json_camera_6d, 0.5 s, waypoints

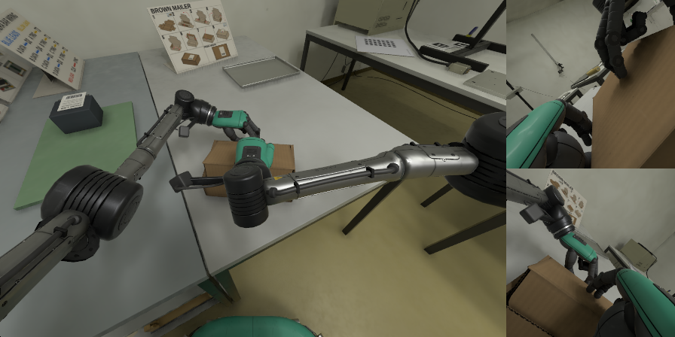R -12 -7 461, 3 30 95, 6 -95 30, 70, tips 15 4 125, 24 89 126, 6 89 126, -10 39 63, -22 40 56. L -8 -78 591, 50 60 63, -87 28 42, 10, tips 15 -34 124, 24 -60 126, 6 -59 125, -10 -40 66, -21 -39 60. Base. Head 0 34. Camera 1172, 0 -65 -76
{"right": {"position": [-0.012, -0.007, 0.461], "rotation": [-0.998, -0.050, 0.043, 0.061, -0.953, 0.297], "gripper": 0.070, "thumb": [0.015, 0.004, 0.125], "index": [0.024, 0.089, 0.126], "middle": [0.006, 0.089, 0.126], "ring": [-0.010, 0.039, 0.063], "little": [-0.022, 0.040, 0.056]}, "left": {"position": [-0.008, -0.078, 0.591], "rotation": [-0.078, 0.752, -0.654, -0.865, 0.275, 0.419], "gripper": 0.010, "thumb": [0.015, -0.034, 0.124], "index": [0.024, -0.060, 0.126], "middle": [0.006, -0.059, 0.125], "ring": [-0.010, -0.040, 0.066], "little": [-0.021, -0.039, 0.060]}, "base": [0.000, 0.000, 0.000], "head": [-0.002, 0.601]}

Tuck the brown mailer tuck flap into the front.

{"right": {"position": [-0.012, 0.005, 0.457], "rotation": [-0.998, -0.051, 0.047, 0.067, -0.862, 0.502], "gripper": 0.081, "thumb": [0.015, -0.002, 0.125], "index": [0.024, 0.094, 0.126], "middle": [0.006, 0.095, 0.126], "ring": [-0.010, 0.040, 0.065], "little": [-0.021, 0.039, 0.059]}, "left": {"position": [-0.008, -0.077, 0.591], "rotation": [-0.079, 0.753, -0.653, -0.865, 0.274, 0.420], "gripper": 0.011, "thumb": [0.015, -0.034, 0.124], "index": [0.024, -0.060, 0.125], "middle": [0.006, -0.059, 0.125], "ring": [-0.010, -0.040, 0.066], "little": [-0.021, -0.039, 0.060]}, "base": [0.000, 0.000, 0.000], "head": [-0.002, 0.602]}
